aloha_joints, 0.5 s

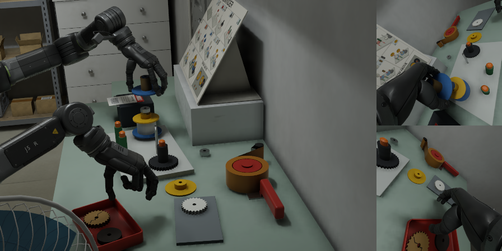R joints 135 83 -108 115 77 -74 40, 485 -405 927, -1 0 -100, 99 -12 -1, 67, tips 15 6 124, 24 88 126, 6 88 126, -10 40 65, -22 40 58. L joints 110 25 -68 87 80 -83 27, 575 32 1019, 0 0 -100, -81 58 0, 81, tips 15 -2 125, 20 -97 127, 3 -99 126, -13 -96 122, -27 -96 107. Torso joints 161. Base. Camera 442 -1449 1537, 16 90 -40, 98 -19 -4
[1.918, 0.440, -1.190, 1.527, 1.392, -1.443, 0.471, 0.85, 0.015, -0.002, 0.125, 0.020, -0.097, 0.127, 0.003, -0.099, 0.126, -0.013, -0.096, 0.122, -0.027, -0.096, 0.107, 2.348, 1.447, -1.877, 2.001, 1.343, -1.287, 0.694, 0.70, 0.015, 0.006, 0.124, 0.024, 0.088, 0.126, 0.006, 0.088, 0.126, -0.010, 0.040, 0.065, -0.022, 0.040, 0.058, 0.161, 0.000, 0.000, 0.000]

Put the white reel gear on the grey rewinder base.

[1.921, 0.440, -1.190, 1.528, 1.394, -1.445, 0.473, 0.69, 0.015, -0.029, 0.123, 0.020, -0.087, 0.129, 0.005, -0.088, 0.125, -0.012, -0.093, 0.122, -0.027, -0.096, 0.107, 2.213, 1.190, -1.857, 1.510, 1.673, -1.064, 0.082, 0.70, 0.015, 0.006, 0.124, 0.024, 0.088, 0.126, 0.006, 0.088, 0.126, -0.010, 0.040, 0.066, -0.021, 0.039, 0.060, 0.160, 0.000, 0.000, 0.000]
